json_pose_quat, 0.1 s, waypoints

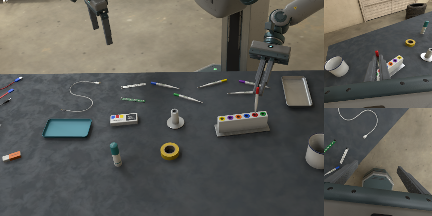R 684 91 163, 0 0 -100, 0 -100 0, 128. L 400 719 157, 71 50 -49, 58 -82 0, 8. Camera 1103 1466 1046, -31 -66 -68, -86 49 -9
{"right": {"position": [0.684, 0.091, 0.163], "rotation": [0.001, 1.000, 0.000, -0.001], "gripper": 0.128}, "left": {"position": [0.400, 0.719, 0.157], "rotation": [0.152, -0.823, -0.261, -0.481], "gripper": 0.008}}

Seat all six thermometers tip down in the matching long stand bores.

{"right": {"position": [0.684, 0.091, 0.164], "rotation": [0.000, 1.000, 0.000, 0.000]}, "left": {"position": [0.400, 0.719, 0.109], "rotation": [0.153, -0.823, -0.261, -0.481], "gripper": 0.000}}
